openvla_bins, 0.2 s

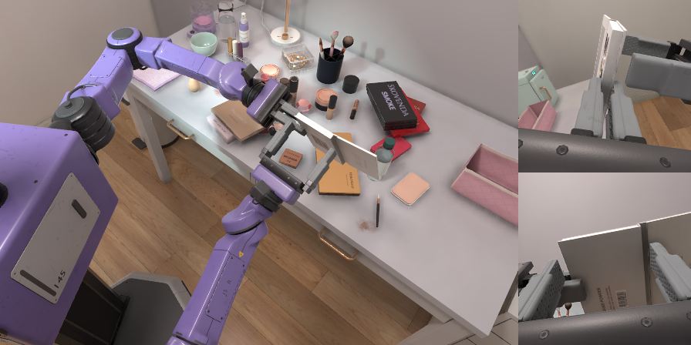R 98 -62 686, 60 -80 -1, 72 56 -41, 94. L 93 -99 736, 72 56 -41, -60 80 1, 11. Camera 882, 0 -59 -80

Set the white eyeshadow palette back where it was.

115 145 128 128 128 128 255 132 118 143 146 118 118 16
